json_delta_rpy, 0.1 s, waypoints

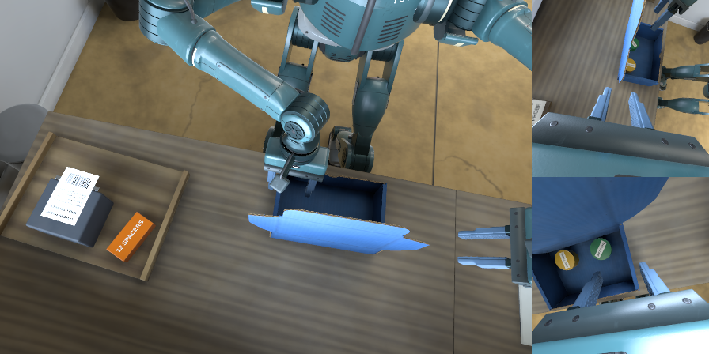R 500 -87 122, 21 0 -98, -2 -100 -1, 66. L 584 220 223, -2 -57 -82, -100 -1 4, 32. Base. Camera 758 -103 828, -35 -5 -93, -19 98 2

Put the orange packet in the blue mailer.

{"right": {"position": {"x": -9.5, "y": -71.9, "z": 1.3}, "rotation": {"roll": -0.4, "pitch": 0.2, "yaw": -2.0}}, "left": {"position": {"x": -0.3, "y": 0.3, "z": -0.1}, "rotation": {"roll": 0.1, "pitch": -0.1, "yaw": 0.4}}, "base": {"forward": -0.1, "left": 0.2, "turn_left": 0.0}}
